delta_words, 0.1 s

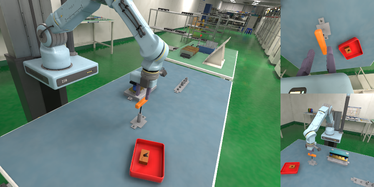R 68 334 533, 0 100 -1, 85 -1 -52, 35. Base. Camera 486, 7 52 85, 99 -13 0

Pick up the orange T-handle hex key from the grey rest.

R left 2 down 19 away 1 tipaway 0 B500500500
